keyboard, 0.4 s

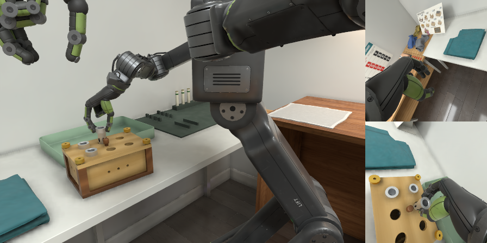R -268 275 799, -2 100 -2, -99 -2 13, 27, tips 14 26 124, 24 67 126, 6 68 125, -10 43 55, -22 42 51. L -160 15 332, -1 100 0, 99 1 12, 34, tips 15 -22 125, 24 -71 125, 6 -71 125, -10 -40 66, -21 -39 59. Base. Camera 1192, -1 31 95, 100 3 0

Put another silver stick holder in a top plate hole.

R> d1 f7 x15 L> x1
